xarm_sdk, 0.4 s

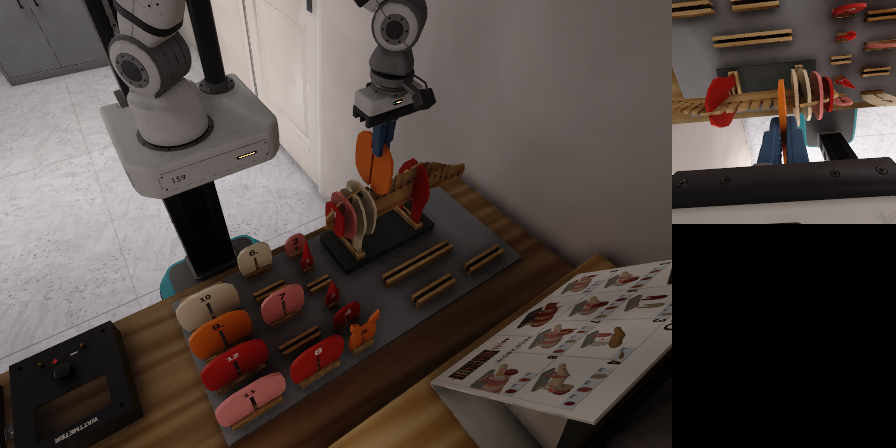R 424 290 1068, 0 -1 -100, -1 -100 1, 5. Base. Camera 853 -107 1495, -55 38 -74, 55 84 3
arm.set_servo_cartesian([423.7, 289.7, 1067.6, 179.6, -0.2, -0.8])
arm.set_gripper_position(37)
base.move(0.0, 0.0, 0.0)

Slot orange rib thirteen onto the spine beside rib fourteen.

arm.set_servo_cartesian([423.9, 290.0, 1033.3, 179.6, -0.1, -0.8])
arm.set_gripper_position(0)
base.move(-0.1, 0.0, 0.0)
